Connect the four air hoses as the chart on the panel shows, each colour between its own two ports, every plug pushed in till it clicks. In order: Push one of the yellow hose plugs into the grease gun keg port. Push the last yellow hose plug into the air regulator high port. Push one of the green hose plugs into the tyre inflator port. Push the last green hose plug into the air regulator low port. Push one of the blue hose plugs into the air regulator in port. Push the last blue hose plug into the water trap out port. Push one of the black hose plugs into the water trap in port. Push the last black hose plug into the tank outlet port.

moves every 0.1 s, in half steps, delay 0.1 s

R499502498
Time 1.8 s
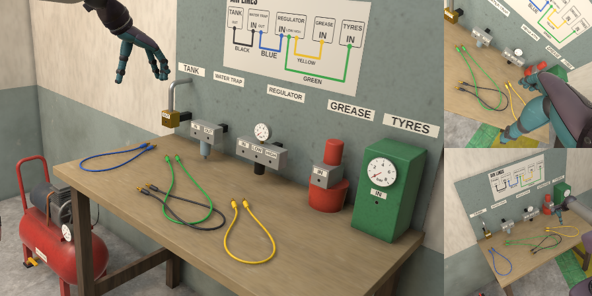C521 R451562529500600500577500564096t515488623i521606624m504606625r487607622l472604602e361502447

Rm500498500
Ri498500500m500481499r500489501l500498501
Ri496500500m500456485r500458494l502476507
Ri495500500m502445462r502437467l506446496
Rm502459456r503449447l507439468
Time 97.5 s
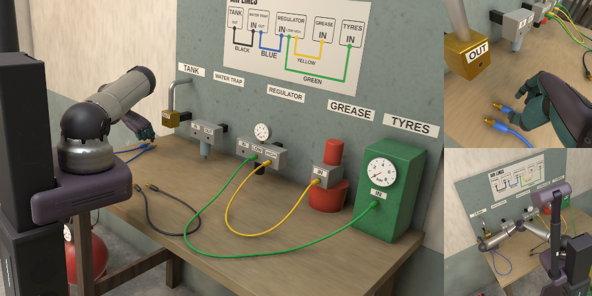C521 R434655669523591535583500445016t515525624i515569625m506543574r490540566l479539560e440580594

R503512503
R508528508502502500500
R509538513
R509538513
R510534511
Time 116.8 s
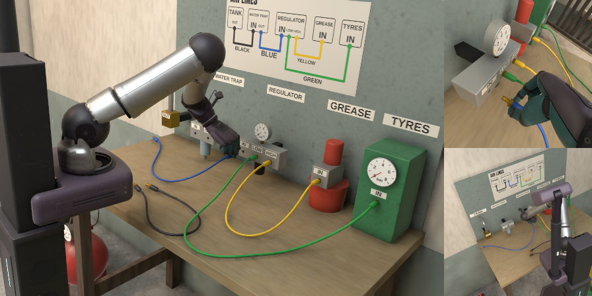C521 R517640601519594527581500441004t518533625i516558625m507545563r490543556l478542551e493544529

hold
hold
hold
hold
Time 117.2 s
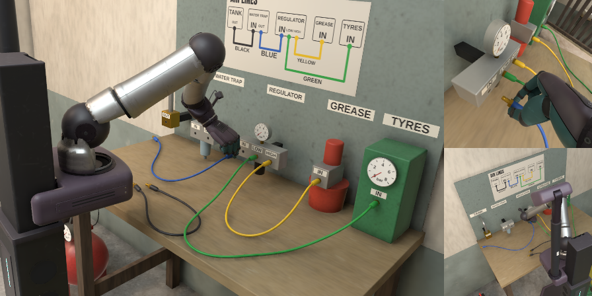C521 R517640601519594527581500441004t518533625i516558625m507545563r490543556l478542551e493544529

Rt498511497i502488496
hold
hold
hold
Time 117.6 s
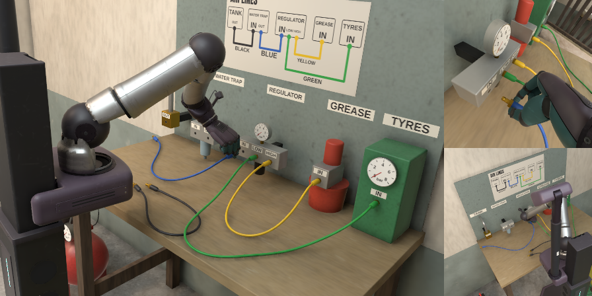C521 R517640601519594527581500441004t517532625i516558625m507545563r490543556l478542551e493544529

hold
R507500506498500500500
R515500514
R520500519498498501500
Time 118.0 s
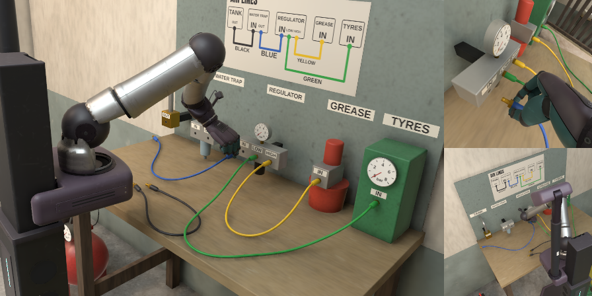C521 R517640601520594526580500441004t516532625i516558625m507545563r490543556l478542551e493544529

R521500522
R520498519
R516498517
R513498514
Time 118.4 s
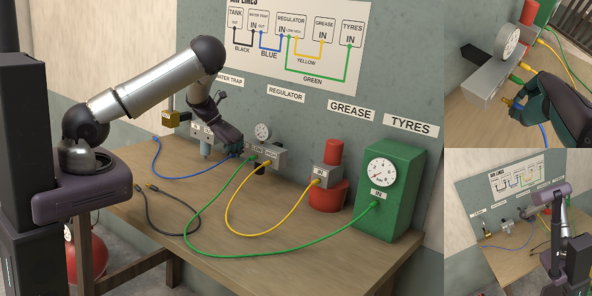C521 R520641604519595526581500441004t516532625i516558625m507545563r490543556l478542551e493546531

R512498511
R512500511
R512500511
R508498508
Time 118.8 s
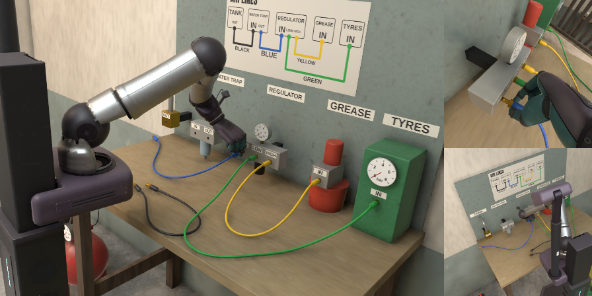C521 R522641607518595526581500441004t516532625i516558625m507545563r490543556l478542551e493547532

hold
Rt501513496i503486495
Rt501516495i503483494
Rt501518494i503481492
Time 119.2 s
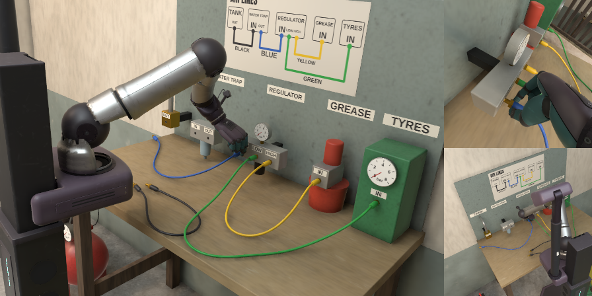C521 R523641607519595525581500441004t516533625i516558626m507545563r490543556l478542551e493548533

Rt502520493i504479491
Rt502522492i504477490
Ri502476489
Rt499523491i495475488
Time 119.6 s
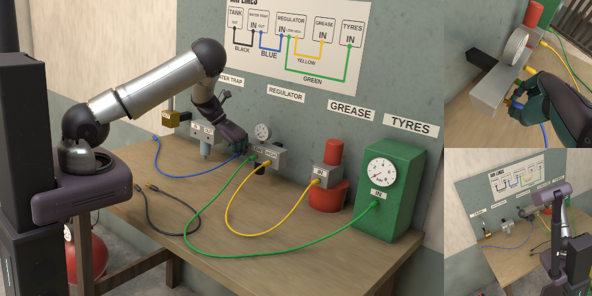C521 R524641607519595525580500441004t519533625i526558626m507545563r490543556l478542551e494548533

Rt501522492
Ri505477490
Rt502519494i503480492
Rt501512496i502486495
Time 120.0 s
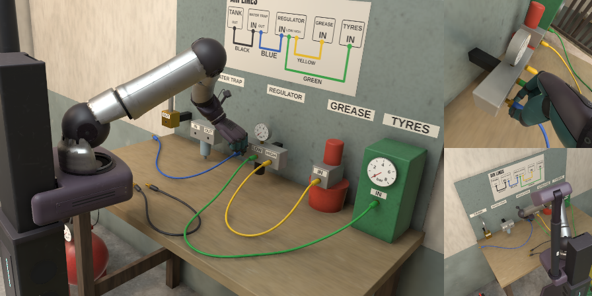C521 R524641608519595526581500441003t516533625i516558625m507545563r490543556l478542551e493548533

Rt501510497i502488496
hold
hold
hold
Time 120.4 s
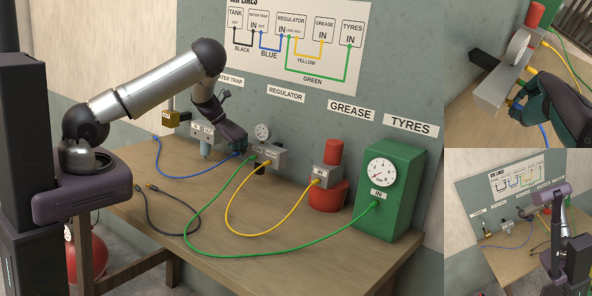C521 R524641608519595526581500441004t517532625i516558625m507545563r490543556l478542551e493548533

hold
R501498502t501513496i503486495
R504498507t501514495i503485494
R507498512t501515495i503484494
R508498517t502517494i503481492
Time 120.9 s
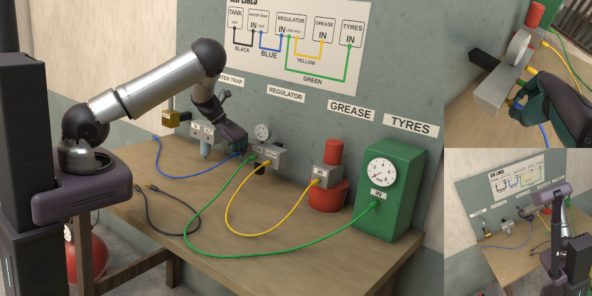C521 R524641608519595525581500441004t516533624i517558626m507545563r490543556l478542551e493548533

R508498517t502520493i503478490
R508498518t503523492i504475489
R507498520t503526490i503472486
R507498522t505529488i502468483
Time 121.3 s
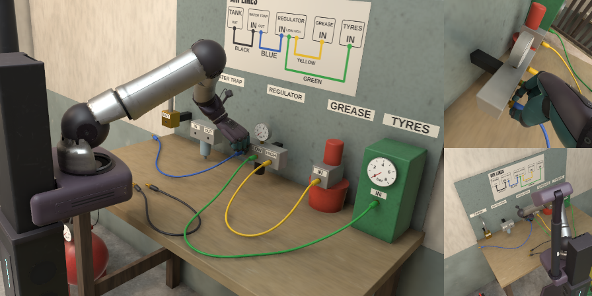C521 R525640610519595525581500441004t513533624i516559626m507545563r490543556l478542551e494549535

R505500520t508530487
R505500520t509530487
R505500520
R504500517
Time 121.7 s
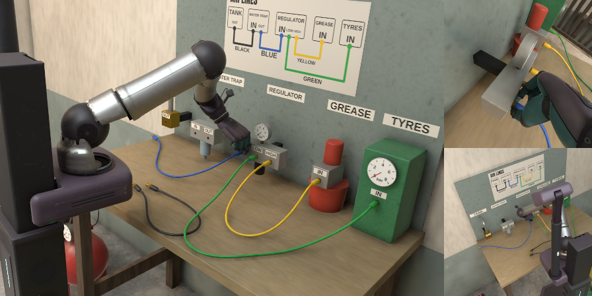C521 R526641611519595525580500441003t513534624i516560626m507545563r490543556l478542551e494550536

Rt506531487i506468485
hold
hold
hold
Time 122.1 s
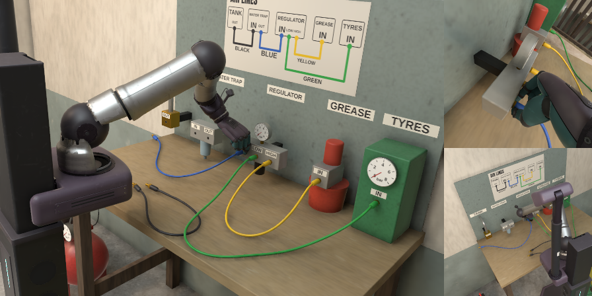C521 R526640611519595524580500440003t511535624i515561626m507545563r490543556l478542551e494550537

hold
R502500509
R501500502
R498500500
R497500495
R497498495
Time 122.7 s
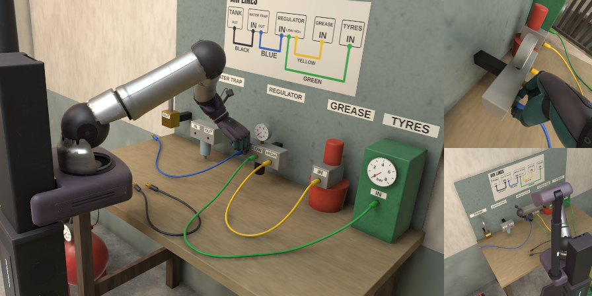C521 R526640611519595525580500441003t512535624i515561626m507545563r490543556l478542551e493549536

R497498495
hold
hold
Rt503531486i506468484
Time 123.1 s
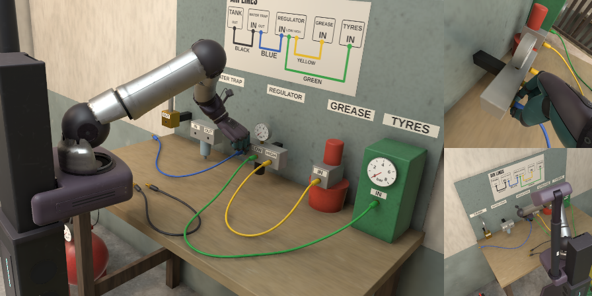C521 R526640610519595525581500441003t514534624i516560626m507545563r490543556l478542551e493549535

hold
hold
Rt501524491i504476490
Rt500508498i501492498
